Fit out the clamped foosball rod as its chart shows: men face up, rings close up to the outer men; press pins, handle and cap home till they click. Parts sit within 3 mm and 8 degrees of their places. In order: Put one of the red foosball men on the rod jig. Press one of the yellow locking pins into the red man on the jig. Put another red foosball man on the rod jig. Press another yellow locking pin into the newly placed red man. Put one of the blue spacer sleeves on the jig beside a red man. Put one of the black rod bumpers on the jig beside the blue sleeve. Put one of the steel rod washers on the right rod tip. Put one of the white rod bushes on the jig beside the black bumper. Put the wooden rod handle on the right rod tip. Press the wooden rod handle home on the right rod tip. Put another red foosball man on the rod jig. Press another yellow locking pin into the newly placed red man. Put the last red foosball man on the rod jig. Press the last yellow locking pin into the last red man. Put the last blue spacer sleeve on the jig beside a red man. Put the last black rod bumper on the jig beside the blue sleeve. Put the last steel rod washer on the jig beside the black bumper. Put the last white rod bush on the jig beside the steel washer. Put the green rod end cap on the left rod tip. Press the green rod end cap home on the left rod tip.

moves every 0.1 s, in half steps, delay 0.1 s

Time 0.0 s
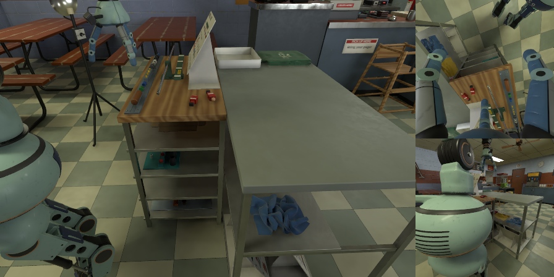C534 R433550437501600499431501572142t500418647i571541647m429541647e359458400

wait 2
B500502499
B501505497
B502507495
B502509494
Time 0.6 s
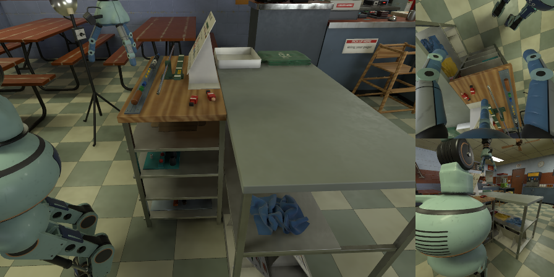C534 R433550438501600499431501573142t500418647i571541647m429541647e358458402

B502512492
B503514491
B504515490
B504517488
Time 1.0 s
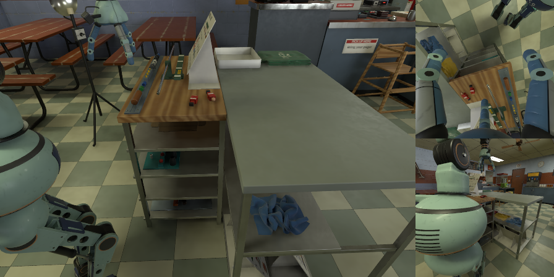C534 R431550441501600499433501574142t500418647i571541647m429541647e356458407

B504520487
B505522486
B506523484
B506525483
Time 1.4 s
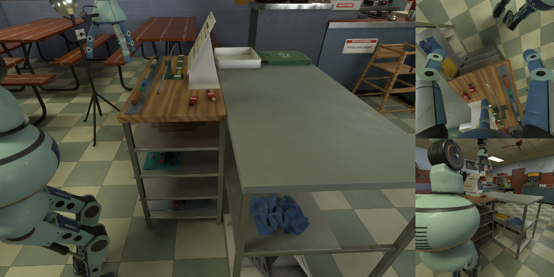C534 R428550446501600499436501577142t500418647i571541647m429541647e351458415

B506527482
B506529481
B507530480
B507532479
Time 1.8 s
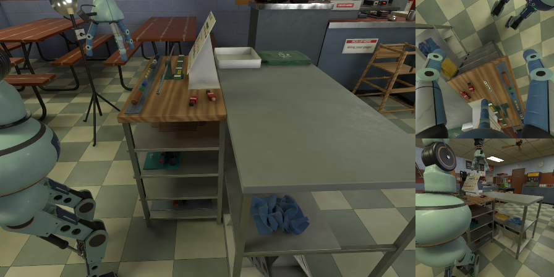C534 R424550452501600500441501581142t500418647i571541647m429541647e346458427

B508532478
B508534478
B508535477
B508536476
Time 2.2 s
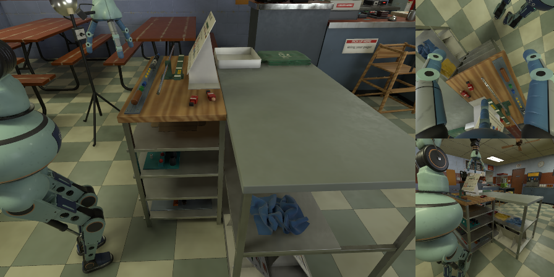C534 R420550461500600499447501585142t500418647i571541647m429541647e340458441

B509537475
B509538475
B509538475
B509539474
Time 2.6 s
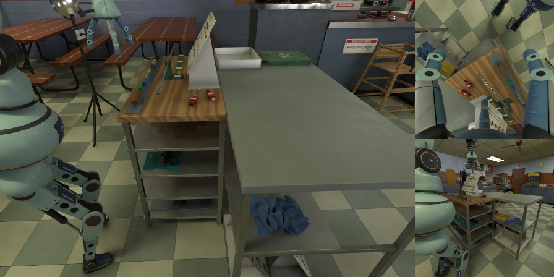C534 R416550471500600499454501589142t500418647i571541647m429541647e335458457

B509539474
B510539473
B510540473
B509539474
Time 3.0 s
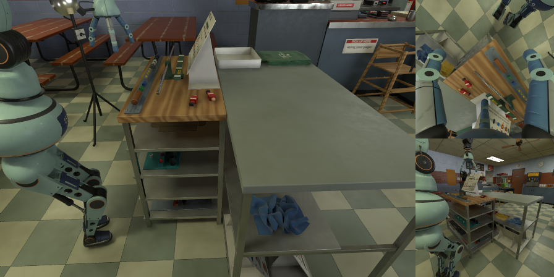C534 R413550481500600499461501592142t500418647i571541647m429541647e331458474

B509539474
B509539474
B509539474
B509538474
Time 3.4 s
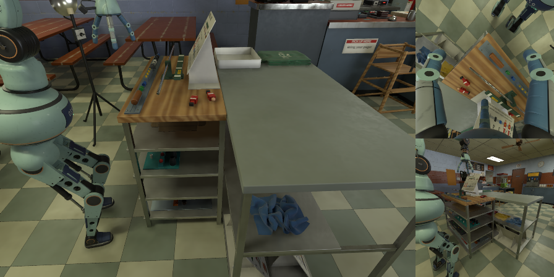C534 R411550492500600499469501595142t500418647i571541647m429541647e329458491

B509538475
B509537476
B508536476
B508534477
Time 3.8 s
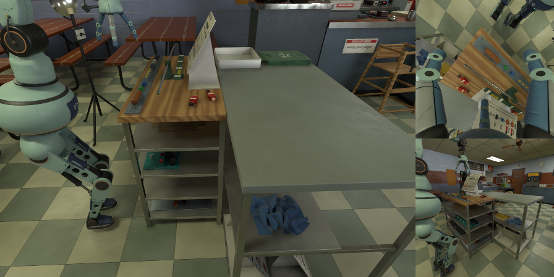C534 R410550502500600499476501597142t500418647i571541647m429541647e328458508

B508533478
B508533478
B507532479
B507530480
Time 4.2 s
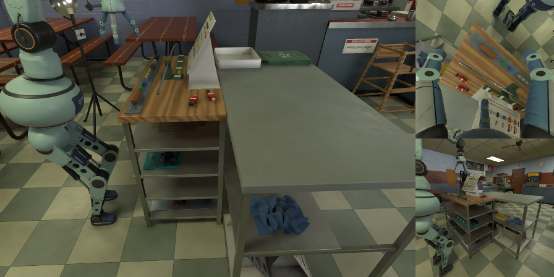C534 R410550511500600499482501598142t500418647i571541647m429541647e328458522

B507528481
B506526482
B505525483
B505523485
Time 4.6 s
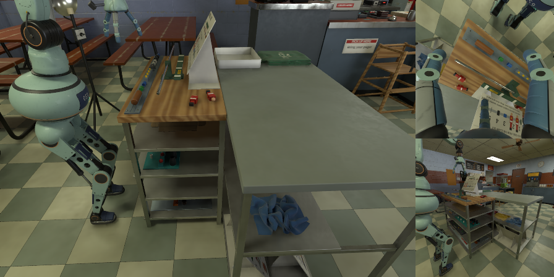C534 R410550518500600499488501599142t500418647i571541647m429541647e329458534

B505522486
B505519487
B504517488
B503515490
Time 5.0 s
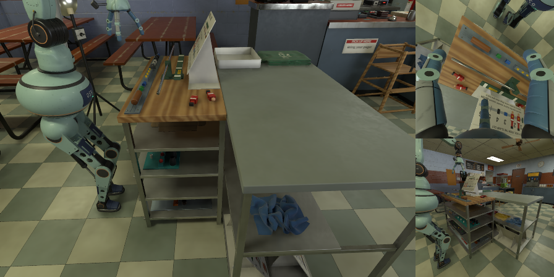C534 R410550524500600499492501600142t500418647i571541647m429541647e330458543

B503514491
B502511493
B502509494
B501506496
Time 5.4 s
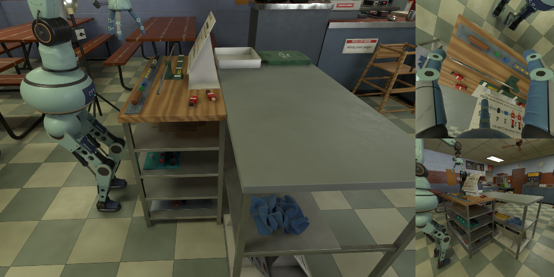C534 R410550527500600499494501600142t500418647i571541647m429541647e331458548

B501504497
hold
hold
hold
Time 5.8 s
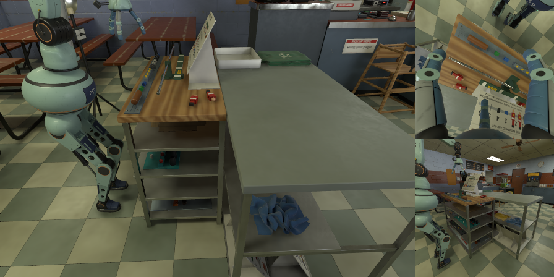C534 R411550528500600499495501600142t500418647i571541647m429541647e331458549

hold
hold
R509506499500506500500t500502500i498499500m502499500
R517514495500512500500t500512500i490494500m510494500
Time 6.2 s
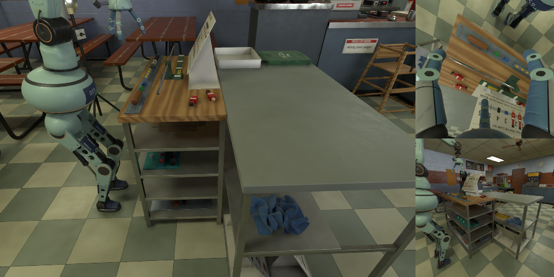C534 R411550528500600499496501600142t500418647i571541647m429541647e331458549

R524520492500518500500i490494500m510494500
R529524491500522500500t500510499i491495499m509495499
R531528490500524500500t500507499i491495499m509495499
R536530490500526500500t500506500i490495500m510495500
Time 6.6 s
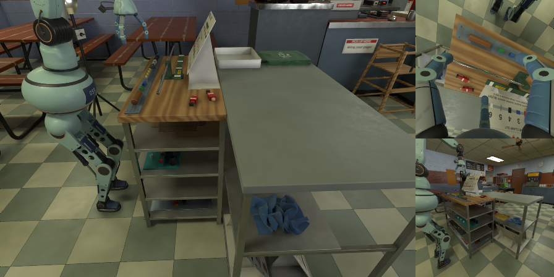C534 R417556526500600499512501599118t500432646i558533647m442533647e340459547

R536530490500528500500t500506500i489494500m511494500
R538530489501528498500t500506500i489494500m511494500
R538532489501528498500t500507500i490494500m510494500
R538530489498528499500t500508500i490494500m510494500
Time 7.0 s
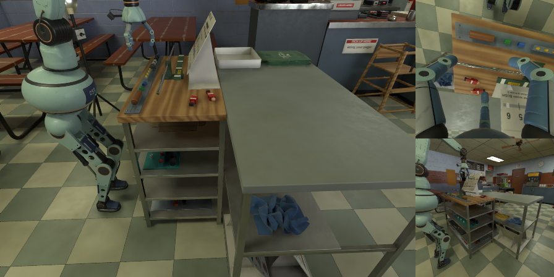C534 R425562524500600500531500595096t500439646i547527647m453527647e347461545

R538530490498528499500t500508500i490494500m510494500
R536532490500526500500t500509500i490494500m510494500
R536532490501526498500t500509500i490494500m510494500
R538530489501528498500t500511500i490494500m510494500
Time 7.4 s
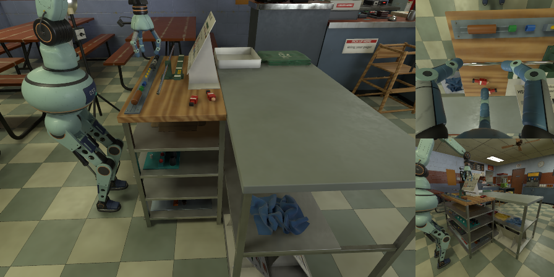C534 R434570521500600500552501585069t500451646i534520647m466520647e360466541

R538530489500530500500t500512500i496497500m504497500
R538532489500528500500t500512500i496498500m504498500
R538532490498526499500t500511500i498499500m502499500
R536532490499528497500t500507498i487493496m513493496
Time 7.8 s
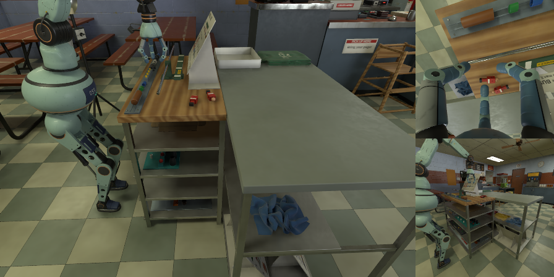C534 R442577518499600499569501572050t500465647i528516647m472516647e369471539

R538532489501528498500t500504500i499499500m501499500
R538532489500528500500t500509498i489494496m511494496
R538532489500528500500t500501501i505503502m495503502
R538530489501528498500t500499501
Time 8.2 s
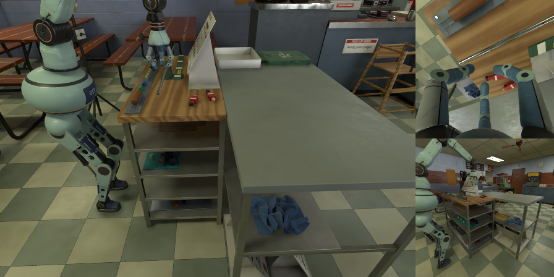C534 R451584516499600500583501555033t500473645i520512644m480512644e378478536

R536530488501528498500
R536532490500528500500
R538532490498528499500
R538532489499528497500
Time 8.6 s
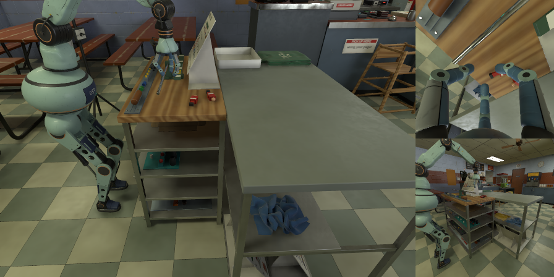C534 R458590514499600500592501538045t500469647i526515647m474515647e384483534

R538532489501528498500
R538532489500528500500
R538530490500528500500
R538530490500528500500
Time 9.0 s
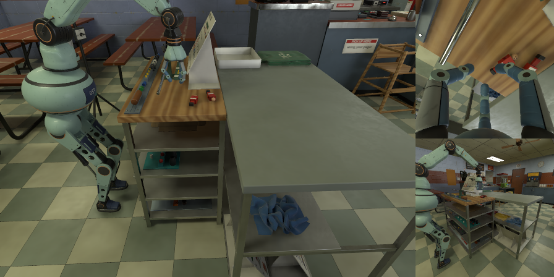C534 R467598511499600500599501515045t500469647i526515647m474515647e393494531

R536532488501528498500
R536532488499526497500
R536530490498526499500
R533526493500524500500
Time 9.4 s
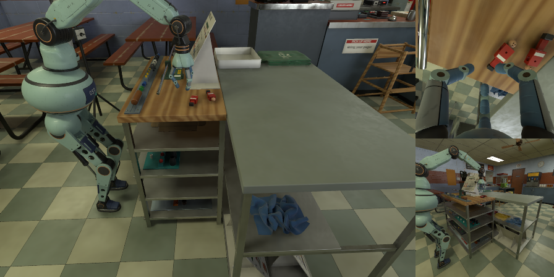C534 R475605509499600500600501494045t500469647i526515647m474515647e400504529

R529522491501520498500
R524518492501516498500
R519516494500514500500
R514514497500512500500
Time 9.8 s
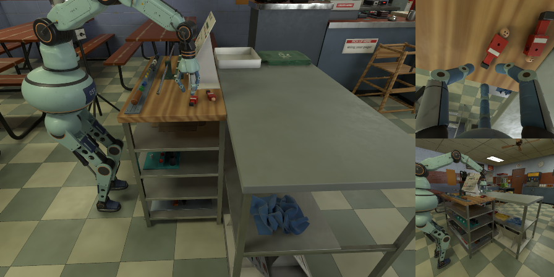C534 R481609507499600500598501480045t500469647i526515647m474515647e404512528

R509508499
hold
hold
hold
hold
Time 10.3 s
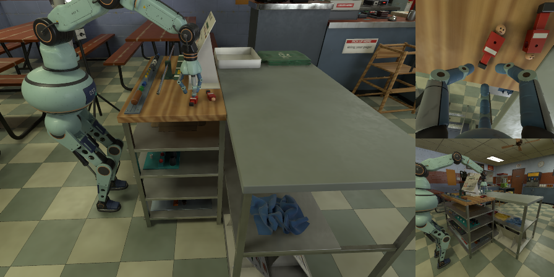C534 R482611507500600500598500478045t500469647i526515647m474515647e404514528

R500500500500502500500
hold
hold
R505522504
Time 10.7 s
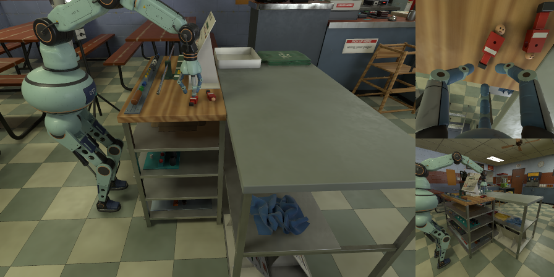C534 R482611507500600500597500477045t500469647i526515647m474515647e404514528

R510542508
R512552509
R508548507
R505542504
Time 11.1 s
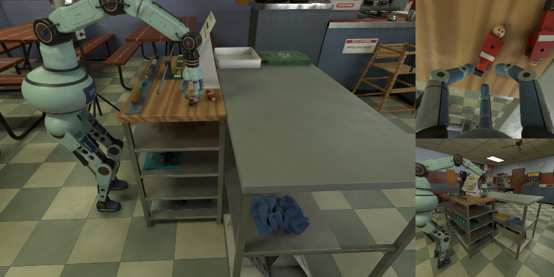C534 R484619509499600500597501477045t500469647i526515647m474515647e407520528

R501532503
R500518500
hold
hold
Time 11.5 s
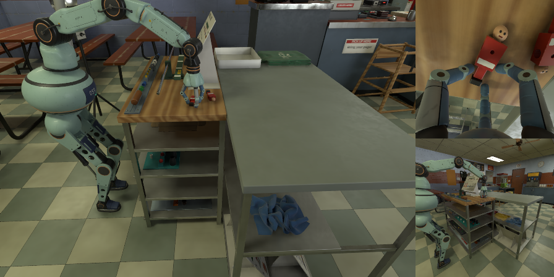C534 R484625509500600500597500477045t500469647i526515647m474515647e408524528

R500500500t500505500i495497500m505497500
hold
Rt500505500
Rt500505500i495497500m505497500
Rt500505500i495497500m505497500
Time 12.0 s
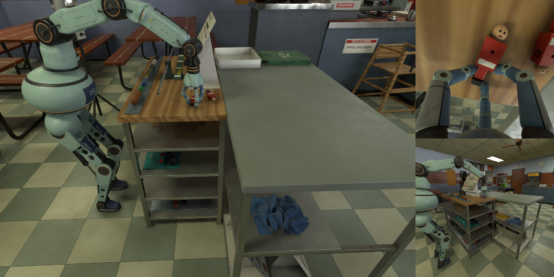C534 R484625509500600500597500477035t500474647i522513647m478513647e408524528

Rt500501500i495497500m505497500
Rt500505498i494496497m505496497
Rt500513494i485491491m515491491
Rt500521490i477486485m523486485
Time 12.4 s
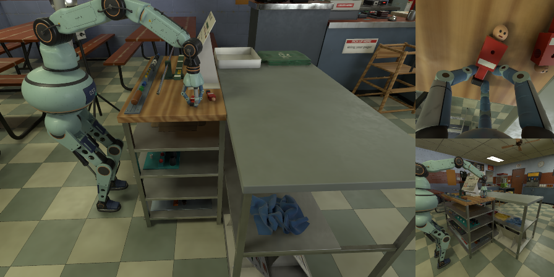C534 R484625509500600500597500477027t500476647i517511646m483511646e408524528

Rt500522489i480487486m522486485
Rt500522489i487489491m515486489
Rt500521490m512488491
hold
